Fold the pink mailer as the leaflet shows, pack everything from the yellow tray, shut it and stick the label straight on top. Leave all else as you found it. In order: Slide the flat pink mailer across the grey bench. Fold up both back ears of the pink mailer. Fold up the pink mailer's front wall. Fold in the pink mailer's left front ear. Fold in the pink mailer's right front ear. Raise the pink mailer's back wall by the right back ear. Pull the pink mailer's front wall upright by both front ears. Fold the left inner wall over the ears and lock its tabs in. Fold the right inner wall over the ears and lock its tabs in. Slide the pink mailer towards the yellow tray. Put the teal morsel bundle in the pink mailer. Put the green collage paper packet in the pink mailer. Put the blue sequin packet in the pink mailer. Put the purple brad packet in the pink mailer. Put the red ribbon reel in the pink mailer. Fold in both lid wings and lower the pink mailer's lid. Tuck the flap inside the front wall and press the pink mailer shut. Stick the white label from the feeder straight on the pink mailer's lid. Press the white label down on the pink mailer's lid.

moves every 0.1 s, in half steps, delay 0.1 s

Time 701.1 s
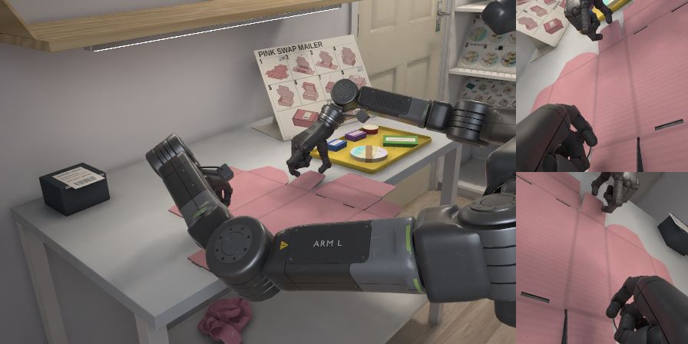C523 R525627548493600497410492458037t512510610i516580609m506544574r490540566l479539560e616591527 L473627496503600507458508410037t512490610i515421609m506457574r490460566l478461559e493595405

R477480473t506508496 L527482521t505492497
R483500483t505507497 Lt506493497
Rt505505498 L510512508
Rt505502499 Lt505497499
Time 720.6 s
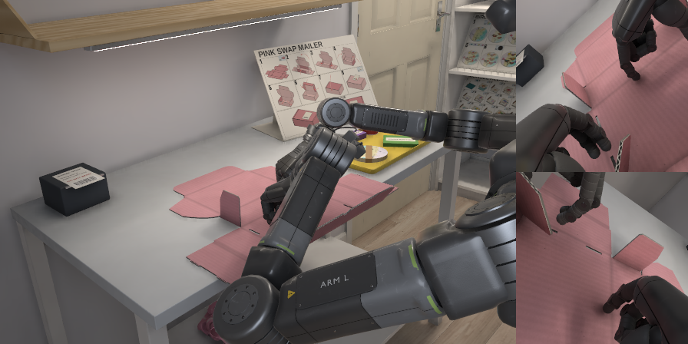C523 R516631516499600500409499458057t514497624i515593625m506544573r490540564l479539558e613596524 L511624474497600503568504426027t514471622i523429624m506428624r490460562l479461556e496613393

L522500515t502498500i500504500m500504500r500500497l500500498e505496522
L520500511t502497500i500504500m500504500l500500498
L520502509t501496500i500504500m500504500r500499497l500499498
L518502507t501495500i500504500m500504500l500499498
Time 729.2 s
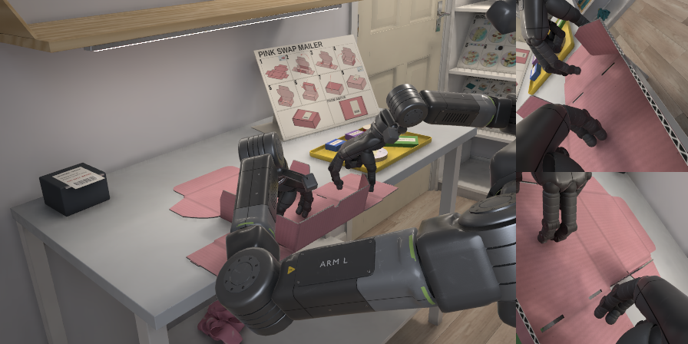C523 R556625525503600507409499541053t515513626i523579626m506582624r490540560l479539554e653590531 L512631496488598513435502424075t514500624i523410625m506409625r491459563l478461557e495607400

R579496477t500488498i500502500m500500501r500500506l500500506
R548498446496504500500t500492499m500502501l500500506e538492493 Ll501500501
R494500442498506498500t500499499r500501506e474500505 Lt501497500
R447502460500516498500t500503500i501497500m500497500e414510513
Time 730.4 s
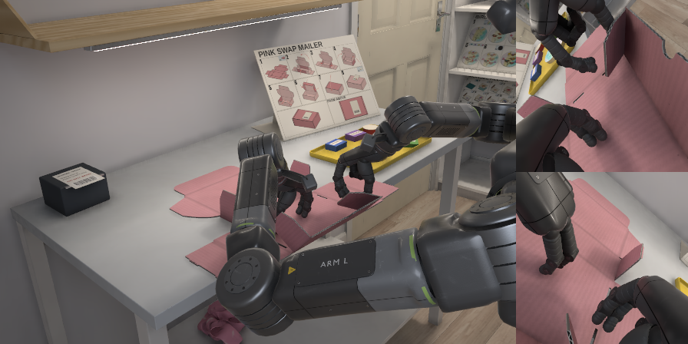C523 R546624507497600502431497572033t512524624i523571626m506571625r490540566l479539559e630594530 L512631496488598513435502424075t514500624i523411625m506409625r491459564l479461558e495607400

R485500480t504511498i500492498m500494498l501500497
R489500482t503511498i499493498m500493498r500500497
R489502482i499495499m500494499r500500497l501501498
R492502484t501504499i500496500m500496500l500500498
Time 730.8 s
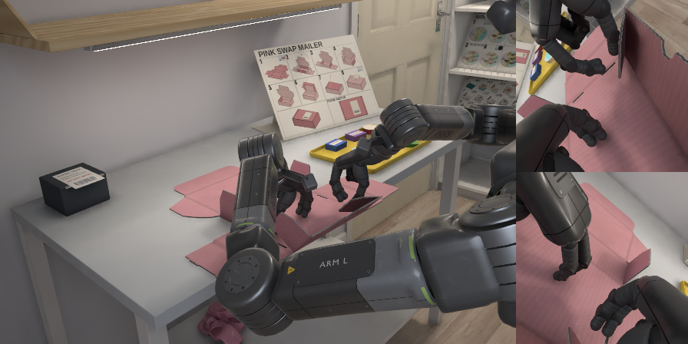C523 R544624503497600502431497572012t515537621i523563624m506564623r491540562l479539556e626594529 L511631496488598513435502424075t514499624i523411625m506409625r491460565l479461558e495607400

R494502490t501503500i500496500m500497500r500500497l500500498
R498500500m500497500l500500498
R506498512t500497501i500502500m500501500r499500500l500501500
R517494523t499488503i501509502m500507502r500500502l500500502
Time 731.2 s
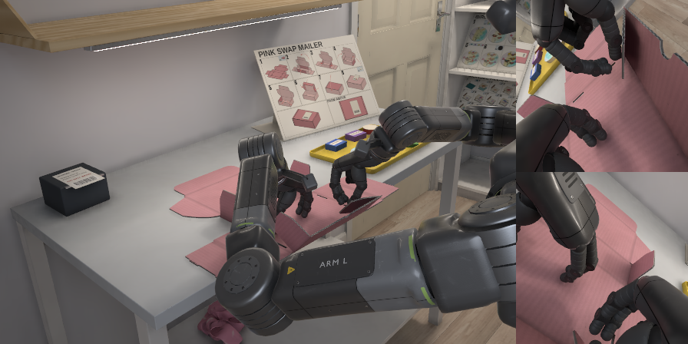C523 R544624502497600502431497572006t516540621i523559624m506561623r490540560l479540554e625595529 L511631496488598513435502424075t514499624i523411625m506409625r491460565l479461558e495607400

R521494529t499482503i501512502m500511502r499501505l500499506
R521494529t499488502i501505501m500505501r500501504l500499505
R521490529t500486501i500506500m500506500r500501503
R521484529t500485501i500508500m500507500r500500502e534482509
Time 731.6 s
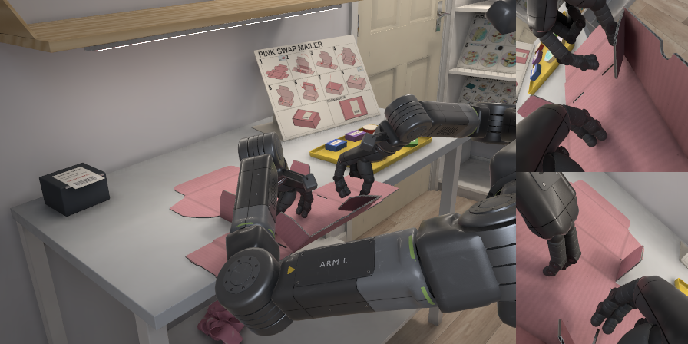C523 R548623508497600502431497572030t515525624i524569625m506570625r490541565l479539559e632594530 L512631496488598513435502424075t514500624i523411625m506409625r491460565l479461558e495607400

R519466529t500485500
R513448528t500489500r500499501
R509430520t500498500i500501500
R504426510t500504500
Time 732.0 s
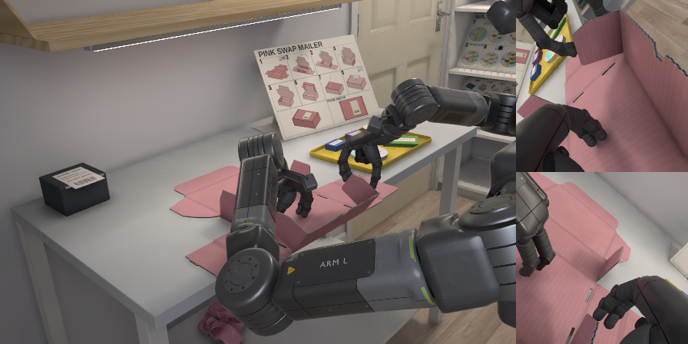C523 R552613513497600502431497572052t515510624i524577625m506577625r490540566l479539560e636588532 L512631496488598513435502424075t514500624i523411625m506409625r491460565l479461558e495607400

R502446504t500506500
hold
hold
hold
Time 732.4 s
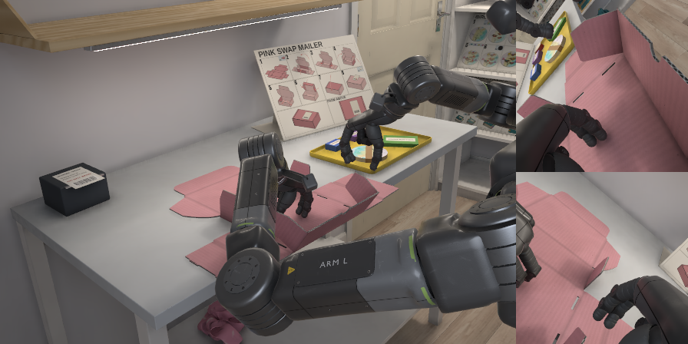C523 R552606513497600502431497572046t515516624i524577625m506577625r490540566l479539560e635585532 L512631496488598513435502424075t514500624i523411625m506409625r491460565l479461558e495607400

Rt500501500
hold
R498502502
hold
R498502502
R498502502
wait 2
R486496514500476498500t500505500i500495500m500495500
R473490529500452498500
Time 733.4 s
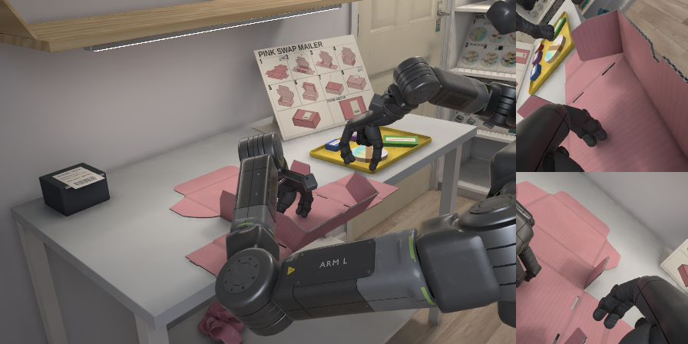C523 R552607513497600502430497572045t515517624i524577625m506577625r490540566l479539560e636585532 L512631496488598513435502424075t514500624i523411625m506409625r491460565l479461558e495607400

R467486539500440498500i500495500m500495500
R467486537500438498500t500504500i500496500m500496500
R465488537498438498500t500501500i500499500m500499500
R465490537498438498500t500505499i500497499m500498499r500500499l500500499e492494500
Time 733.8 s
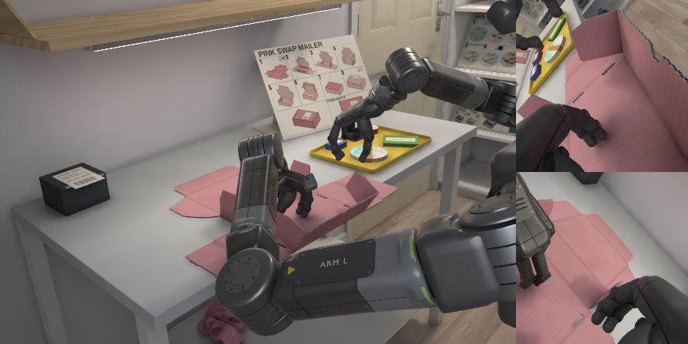C523 R546604520499600501407499538034t515522624i524570625m506570625r490540566l479539560e639585532 L512631496488598513435502424075t514500624i523411625m506409625r491460565l479461558e495607400

R465494535500440498500t500499500i500499500m500500501r500501500l501500500
R463496535500440498500t500504500i500497500m500498500r500500499l500500499
R457502537500438500500t500500501i500500501m500500501r500500501l500500501
R451506542500438500500t500504500i500498500m500498499r500499500l500500499
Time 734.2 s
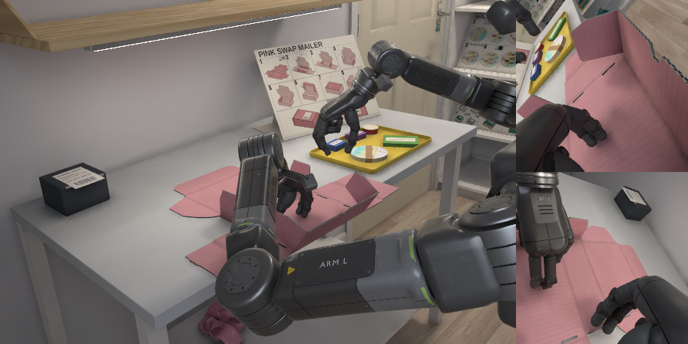C523 R539603527501600500400501497030t515524624i524568625m506569625r490540566l479539559e632584532 L512631496488598513435502424075t514500624i523411625m506409625r491460565l479461558e495607400

R447514544500438500500t500499500i500501500m500501500r500500501l500500501
R445518542500440500500
R449518538500446502500m500501500
R455518533502452502500
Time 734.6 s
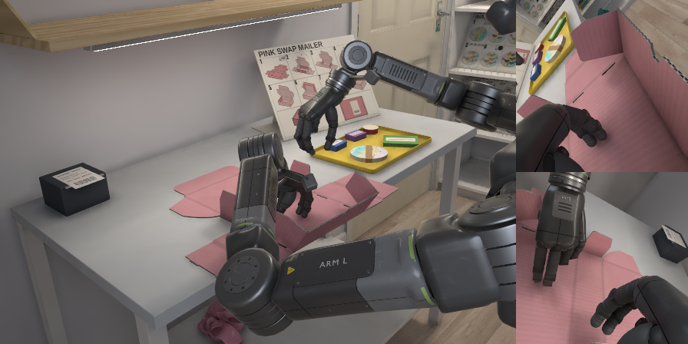C523 R528606535501600499410501456030t515525624i524569625m506569625r490540566l478539560e615583527 L512631496488598513435502424075t514500624i523411625m506409625r491460565l479461558e495607400

R465514527502460500500
R481510517502476500500
hold
hold
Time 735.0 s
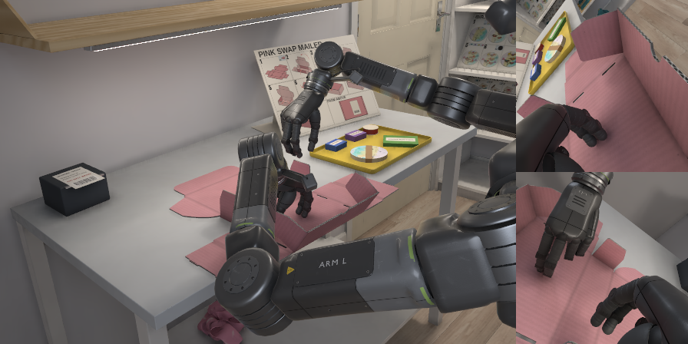C523 R522608539500600500423500436031t515524624i524569625m506569625r490540566l478539560e603579522 L511631496488598513435502424075t514499624i523411625m506409625r491460565l479461558e495607400

R500500502
Rt500501500i500499500
R498512500t500505500i500495500m500496500
R500528500
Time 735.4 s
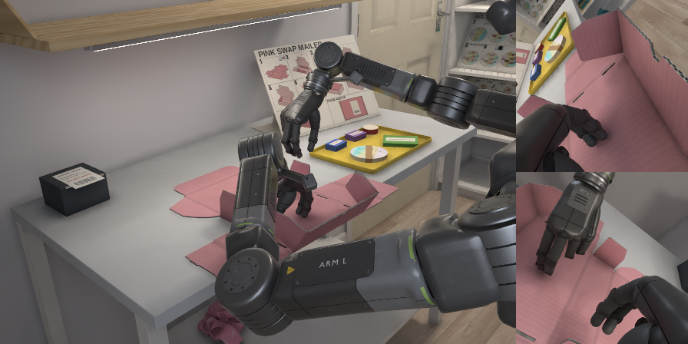C523 R522608540500600500423500437030t515525624i524568625m506569625r490540566l478539560e603579522 L511631496488598513435502424075t514500624i523411625m506409625r491460565l479461558e495607400

R500540500t500505500i500495500m500496500
R500542500t500504500i500495500m500496500
R498542500t500504500m500496500
R500542502t500504500i500496500m500496500
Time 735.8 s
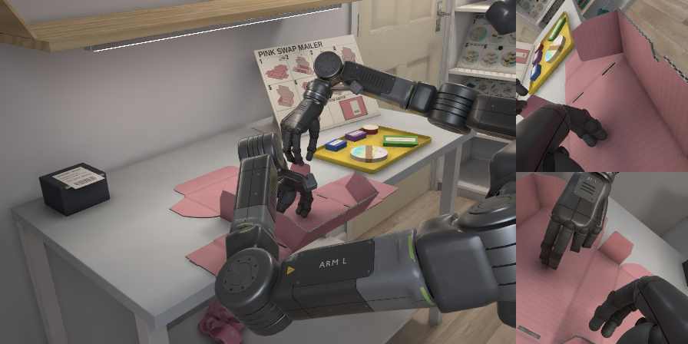C523 R522616539500600500423500437018t515531624i524562626m506564625r490540566l478539560e604584522 L511631496488598513435502424075t514500624i523411625m506409625r491460565l479461558e495607400

R500528502t500504500i500494500m500495500
R500514500t500504500m500495500
Rt500504500i500494500m500495500
Rt500504500i500494500m500495500
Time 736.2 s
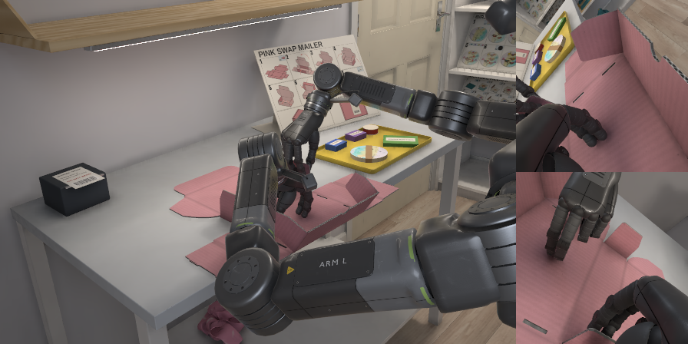C523 R522621539500600500423500437007t515535624i524556626m506558625r490540566l478539560e605586522 L511631496488598513435502424075t514500624i523411625m506409625r491460565l479461558e495607400

Rt500504500m500495500
Rt500504500m500495500
Rt500502499i499497499m500500499l501500499
Rt501510496i498494497m500497497r500500498l501500498
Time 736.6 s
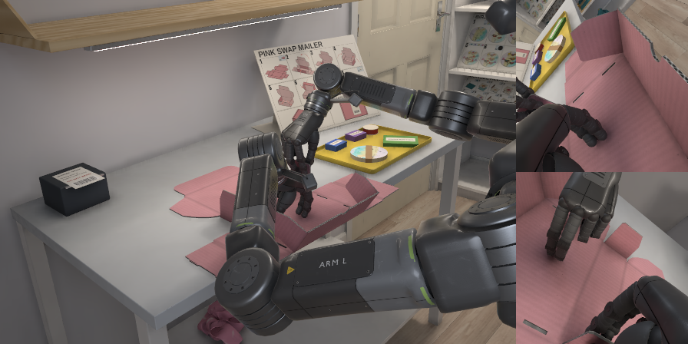C523 R522621539500600500423500437000t515537625i524552626m506554626r490540566l478539560e605586522 L511631496488598513435502424075t514500624i523411625m506409625r491460565l479461558e495607400

Rt502518493i497491496m499494496r500500497l501500497
Rt502520492i497490496m499492496r500500497
R508496494506500506500i497489496r500500497l501500497
R517494481518500513500r500500497e571522528
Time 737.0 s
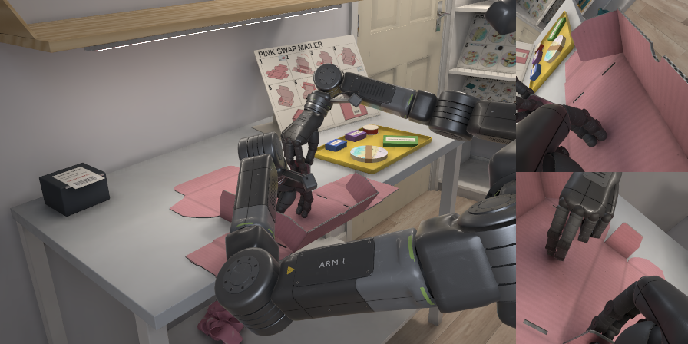C523 R523621539499600502423500437000t515539624i524551626m506553624r490540563l479539557e607587523 L511631496488598513435502424075t514499624i523411625m506409625r491460565l479461558e495607400

R529494471525500519500r500500497l501500498e595528535
R537498463531500525500r500500497l500500498
R541508457533498527500
R543518453535498529500m500494497r500500497l500500498
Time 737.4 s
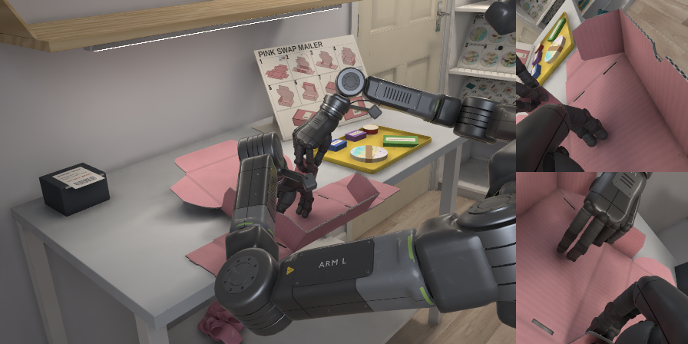C523 R528620534482596523422501437000t513539624i524551626m506553624r491540560l479539554e626593529 L512631496488598513435502424075t514500624i524411625m506409625r491460565l479461558e495607400

R541530453535498529500
R539542459537500529500
R533550463535500527500t507518493i497489495r499501499l500501499
R523550473527498521500
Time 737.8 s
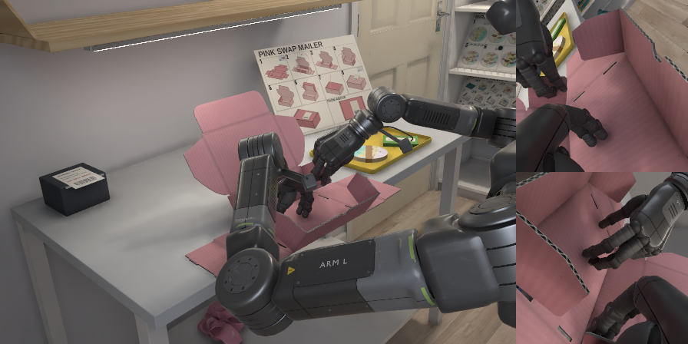C523 R535625527463581546422500437000t512539624i524551626m506553624r490540558l479539552e645600529 L512631496488598513435502424075t513499624i524411625m506409625r491460565l479461558e495608400

R511544484516498511500
R504530494t508519492r500501499l500501499
R502520500502500500500
R500514502
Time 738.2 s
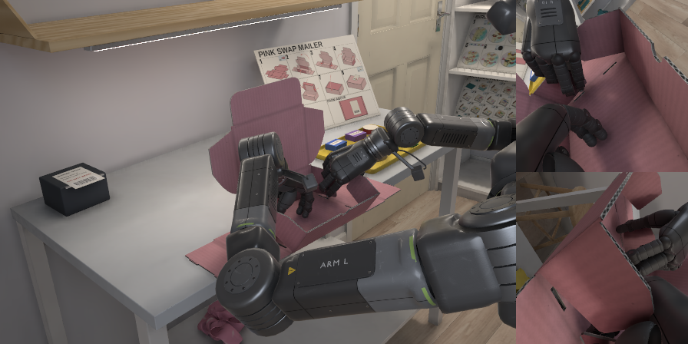C523 R537629525458574552423500437000t513539624i524551626m506552623r490541557l478541551e649603528 L512631495488598513435502424075t513499624i523411625m506409625r491460565l479461558e495608400

Ri497488495m499495498r500502499l500501499
hold
L496524496
L496502496
L496478498t502492501i500503501m500505500
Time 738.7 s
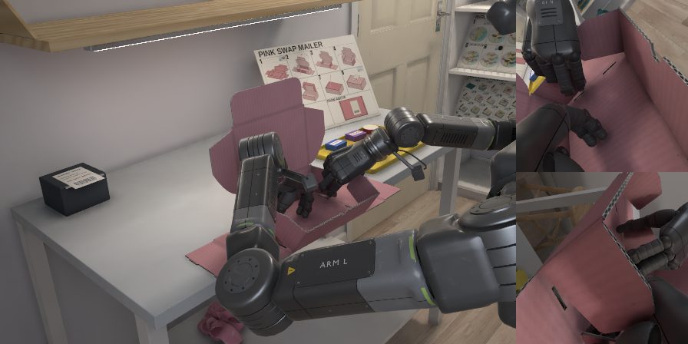C523 R537629525458575551423500436000t513539623i524551626m505553624r490543556l478542551e649603528 L512631495488598512435502424074t513498625i523409625m506409625r491460565l479461558e495607400

Rt508519493 L500450498t502486500i500507501m500508500r499499498l500500499
L504424494t501480499i500511500m500511499r500500497l500500497
L508414492t501482498i500510500m500510499r500500497
L506414488t500504499i500500499m500502500r500500503l500500502e488452506
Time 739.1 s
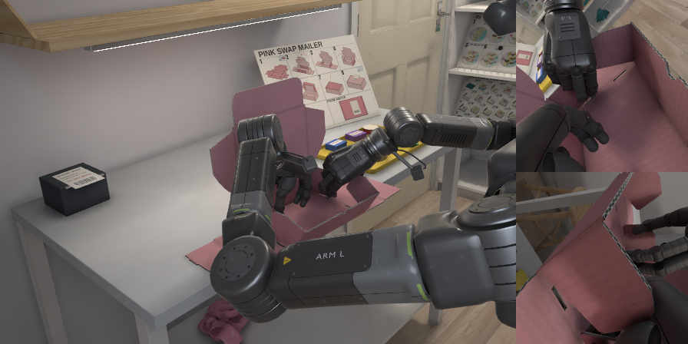C523 R537629525458575551423500436000t514539624i524551626m505553624r490543556l478542551e650603528 L512619494487598511435500424044t515479624i523420626m506420625r490460563l479461556e494601402

L503420480t500505500i500502500m500504501
L495438464500502502500t499500501i500506500m500509501
L488466448502504502500t500497500i500512500r500500501
L482486437502504502500t500496500i500505500m500505500
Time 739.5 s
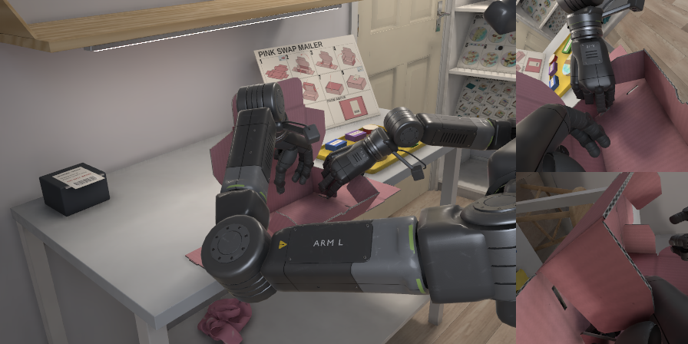C523 R537629525458575551423500436000t514539624i524551626m505553624r490543556l478542551e650603528 L511606488486598512434500425039t515481624i523426626m506428626r490460566l479461559e491595399

L478496431502506502500t500496500i500505500m500502500
Rt508519492i496487495m500495499 L478498431
L478500433500506502500t500496500
L484500446t500494499i500504499m500504499r500500499
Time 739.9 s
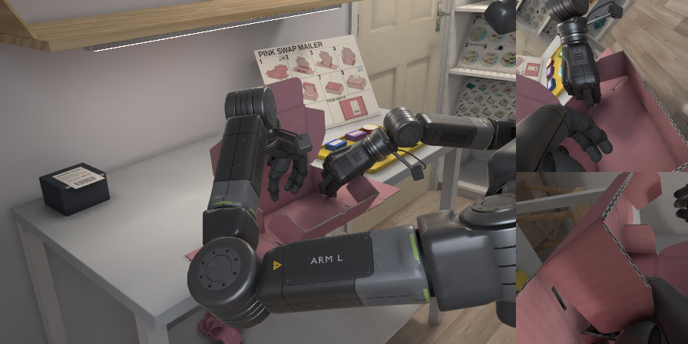C523 R536629525458575551423500436000t514539624i524551626m506553624r490543556l478542551e650603528 L507606475485598514432500427032t515477624i523430626m506430626r490460566l479461559e488596386

L491500470500502500500t500499500i500501500m500501500r499500500
L498500490
Li500498500m500498500
L500506500t500496500i500505500m500505500
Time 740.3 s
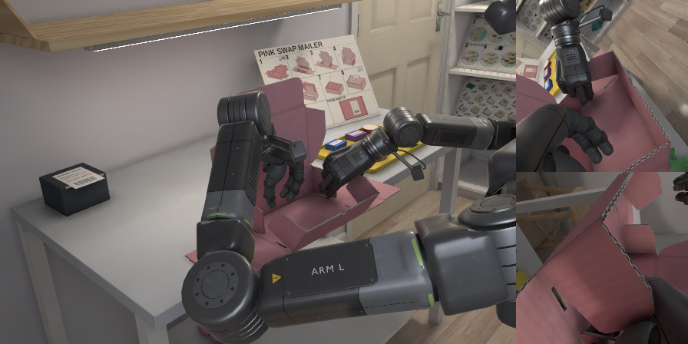C523 R536629525458575551423500436000t514539624i524551626m506553625r490543556l478542551e650603528 L506606471485598514431500427029t515476624i523431625m506431625r489460566l479461559e487597383

L500520500r501500500
L500536498t500495500
L502542498t500496500i500505500m500505500
L502542500t500496500m500503500
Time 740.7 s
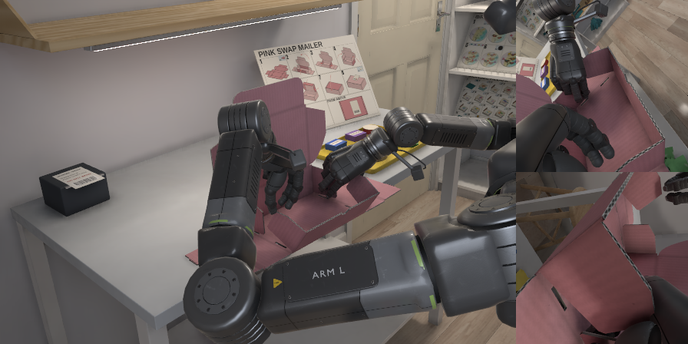C523 R536629525458575551423500436000t514539624i524551626m506553625r490543556l478542551e650603528 L506612471485598514431500427018t515470624i523437625m506437625r490460566l479461559e488600381

L502540500t500498500i500501500m500501500
L500532500t500495499i500503499m500503499r500500499
L500518498t500499500i500501500m500501500r499500500
Lt500497499i500502499m500502499
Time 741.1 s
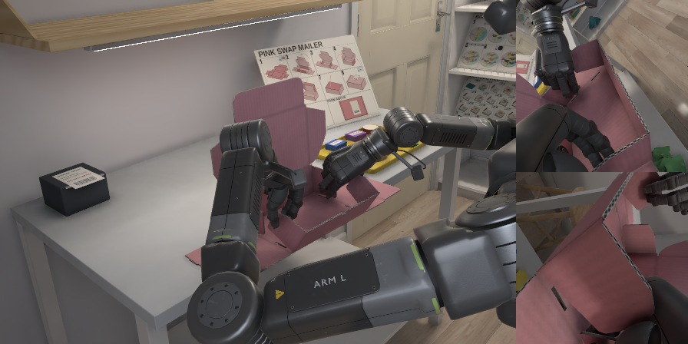C523 R536629525458575551423500436000t514539624i524551626m506553625r490543556l478542551e650603528 L506618471485598514431500427011t515466624i524441625m506441625r490460566l479461559e489603379

Lt500493498i500503499m500503499r500500498l500500498
Lt500497500i500504500m500504500r501500500l500501500
Li500502501l500500501
Lt500500502i500502501m500503501r500500501
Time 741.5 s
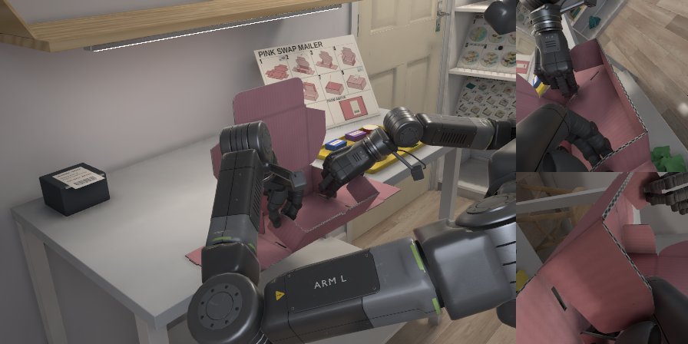C523 R536629525458575551423500436000t514539624i524551626m506553625r490543556l478542551e650603528 L506618471485598514431500427004t515463624i524444625m506444625r491460566l479461559e489603379

Lt500498501i500504500m500504500
Rt509519493i496486494 Lt500496500i500505500m500505500
Lt500495500i500505500
Lt500493498i499503499m500502499l500500499
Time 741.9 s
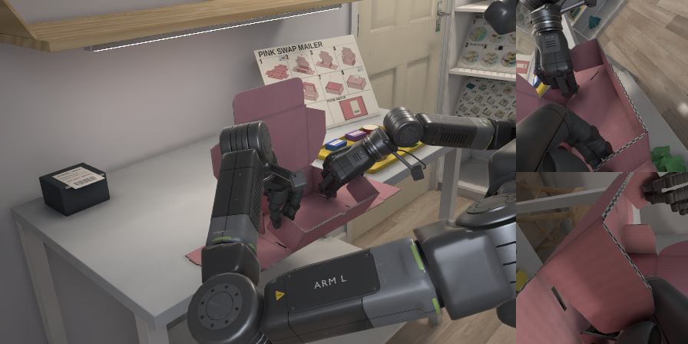C523 R536629525458575551423500436000t515539624i524551626m506552625r490543556l478542551e650603528 L506618471485598514431500427000t515463625i524446626m506448626r490460566l478461560e489603379

Lt501485494i498506497m500504497r500500497l501500497
Lt502479490i497509495m499507495
Lt502480491m499508495r500500497
Li498511495m499509495r500500497l501500497
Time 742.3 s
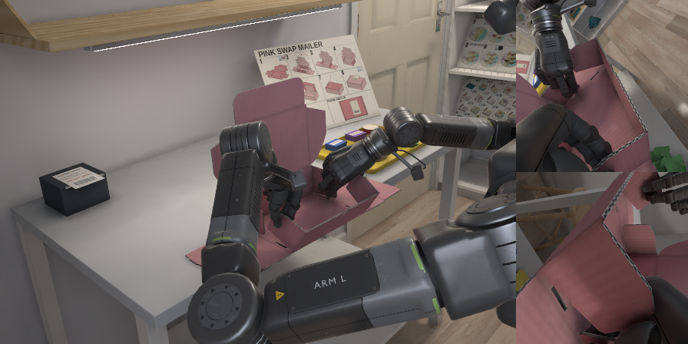C523 R536629525458575551423500436000t515539624i524551626m506552625r490543556l478542551e650603528 L506618471485598514431500427000t515460624i523446625m506448625r490460563l479461557e489603379

Lt502481493i498511496
Lr500500497
Lr500500497l500500498
L498504504
L491518518m499509496r500499497l500500498
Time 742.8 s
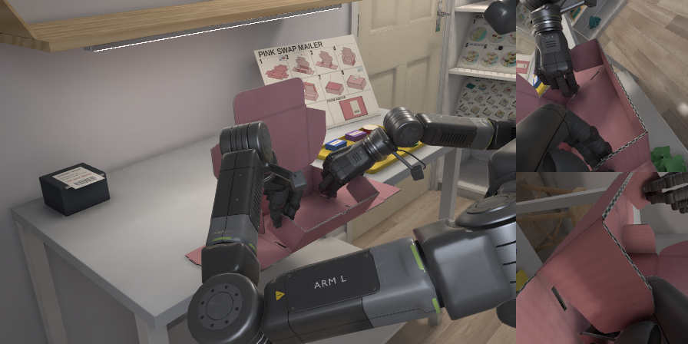C523 R536629525458575551423500436000t515539624i524551626m506552625r490543556l478542551e650603528 L506618471485598514431500427000t515460624i523446626m506448624r491460559l479461554e489603379

L485530528
L481540533
Rt507520492i496487494m500496498 L485536526i498509496r499499499l500499499
L492524514
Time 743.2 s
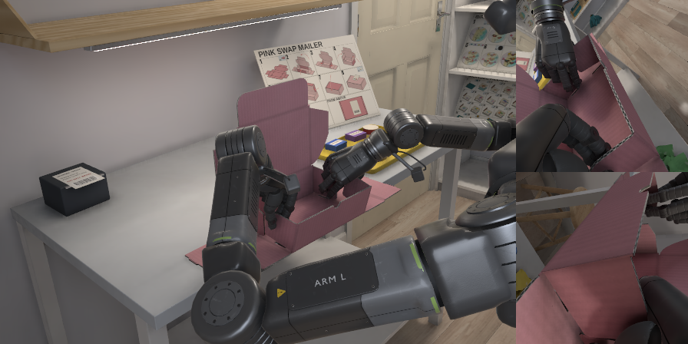C523 R537630525458575551423500436000t515539624i524551626m506552625r490543556l478542551e650604528 L502623476485598514431500427000t514460624i523447625m505447626r491459557l479461552e490605384

hold
Lt504480492i499508497m500510494r500498499l500499499
hold
hold
R500508502502502502500 L502500498
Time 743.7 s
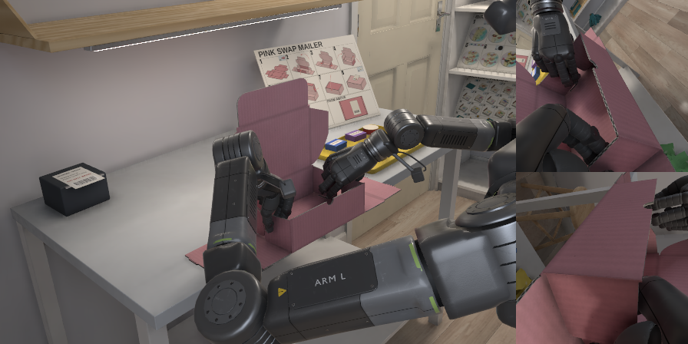C523 R537630525458574552423500436000t515539624i523551626m506552624r490543556l478542551e650604528 L502625477485598514431500427000t514460624i524448625m505447625r490457556l478459551e490605384

R500510500506502504500 L504496496
R500512500508502506500 L504494496
R500512500510502506500 Lt503484494i498507497m500509495
R502514500510504506500 L502500498t501494498i499503499m500503498
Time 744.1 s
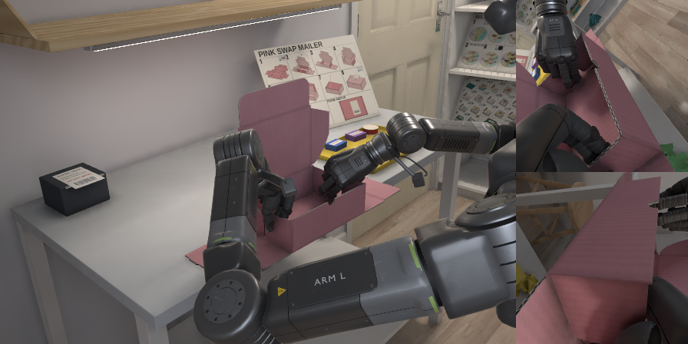C523 R536630525455569556422500437000t515539624i523551626m506552624r490543556l478542551e651605527 L502624477485598514431500427000t514460624i524447625m506447625r490457556l478459551e490605384

R502514502508504506500 Lt500501500i500499500m500499500
R500514502506502504500 Lt500501500i500499500
Lt500502500i500498500m500498500
Lt500502500i500498500m500498500
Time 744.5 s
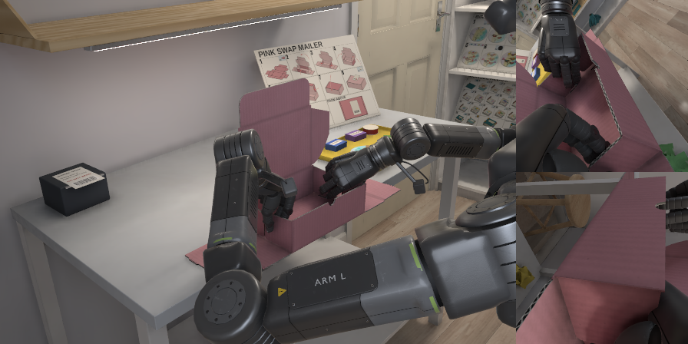C523 R536630525453566559421500438000t515539624i523551626m506553625r490543556l478542551e652607527 L502624477485598514431500427002t514462624i524446625m506445626r490457556l478459551e490605384

L500494500t500501500
L500466500t501506500i500493500m500493500r500501502l500501501
Rt506520492i498488495 L498436500t501511500i500488500m500488500r500501504l500501503
L494428490500490494500t501516500i500483500m500483500r500503505l501503504
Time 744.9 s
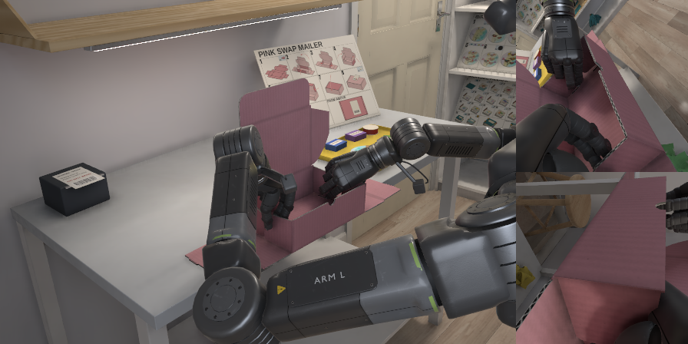C523 R536630525453566559421500438000t515539624i523551626m506553625r490543556l478542551e652607527 L502618477485598514431500427014t515468624i524439625m506439625r490458558l478460552e489603385

L487440476500476486500t500518500i500482500m500482500r500501506l501501506
R502516502 L477464459501460478500i500487500e490490448
L472480449501450472500t500507500r500500504l500500502e492500428
L468490445501446470500l500500502e497504418
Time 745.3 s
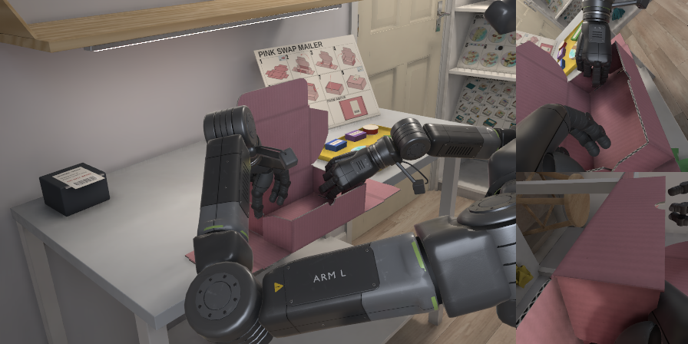C523 R536630525453565559421499438000t515539624i524550626m506553625r490543556l478542551e652607526 L498610470495599512451509413049t515485624i524421625m506421625r490459564l479461558e488600377

L470492445501446468500r500500502
L470492443501444468500
L472496443499446468500r500500501
L470498445499444468500
